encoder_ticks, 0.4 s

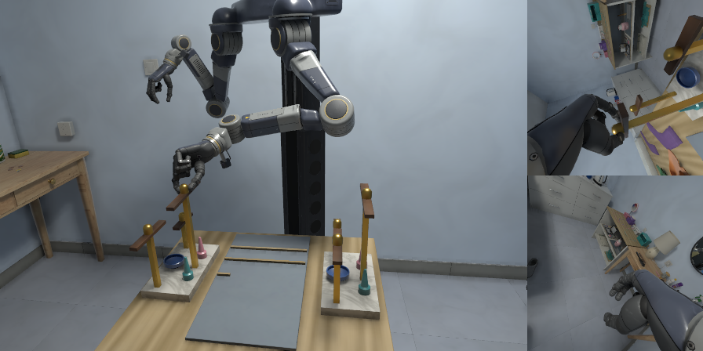R joints 86 31 -46 135 48 -113 -2, 331 -330 393, 0 0 -100, 100 0 0, 30, tips 15 24 125, 24 70 126, 7 69 125, -10 40 66, -21 39 59. L joints 82 45 -121 105 -35 -57 15, 504 311 258, 49 75 -44, -84 54 -1, 6, tips 16 -33 124, 25 -62 125, 7 -45 63, -10 -42 56, -22 -42 51. Torso joints 740. Base. Camera 802 1185 605, -49 -80 -34, -84 54 -5
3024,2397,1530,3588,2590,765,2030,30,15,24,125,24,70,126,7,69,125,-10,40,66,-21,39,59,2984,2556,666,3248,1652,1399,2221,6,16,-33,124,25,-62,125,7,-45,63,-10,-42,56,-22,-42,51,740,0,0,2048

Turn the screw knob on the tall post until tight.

3024,2397,1530,3587,2590,765,2030,30,15,24,125,23,70,126,6,69,125,-10,40,66,-22,39,60,3010,2601,641,3258,1660,1467,2231,0,21,-66,108,21,-31,109,7,-45,63,-10,-43,56,-21,-41,52,740,0,0,2048
